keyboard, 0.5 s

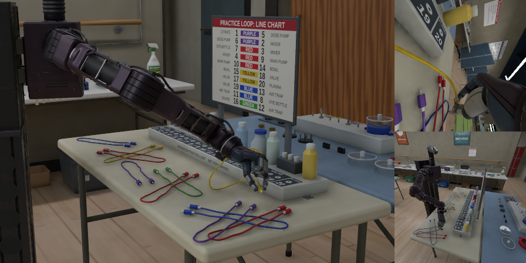R 162 453 1326, 14 78 -61, 98 -19 -1, 2, tips 10 29 104, 13 49 106, 6 38 52, -8 36 47, -18 35 43. Base. Camera 526, 0 22 97, 100 0 0

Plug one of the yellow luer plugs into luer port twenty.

> a2 r2 w2 x2 B 21 -24 0.0
